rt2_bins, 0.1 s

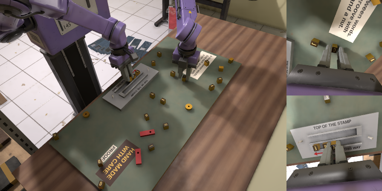R 373 -4 61, 15 0 -99, 3 -100 0, 13. L 548 151 42, 0 0 -100, 97 26 0, 22. Camera 871 -423 687, -46 46 -76, 76 64 -8

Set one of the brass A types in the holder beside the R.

0 127 128 127 129 130 128 239 128 128 128 128 128 128 196
